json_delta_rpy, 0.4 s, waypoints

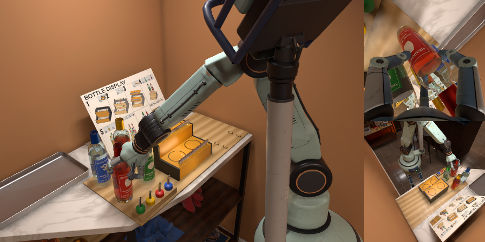R 422 363 143, 53 22 -82, 76 30 57, 62, tips 0 -39 146, 36 20 146, -32 17 146. Base. Camera -332 705 806, 67 -54 -51, -63 -78 -1

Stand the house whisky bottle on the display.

{"arm": {"position": {"x": 0.0, "y": 0.0, "z": 80.0}, "rotation": {"roll": 0.3, "pitch": -0.6, "yaw": 0.1}, "grip": 0.31, "thumb": {"thumb_x": 0.0, "thumb_y": 33.8, "thumb_z": -13.2}, "index": {"index_x": -43.4, "index_y": -21.4, "index_z": -23.1}, "middle": {"middle_x": 42.6, "middle_y": -21.3, "middle_z": -26.0}}, "base": {"forward": -0.1, "left": -0.2, "turn_left": 0.0}}
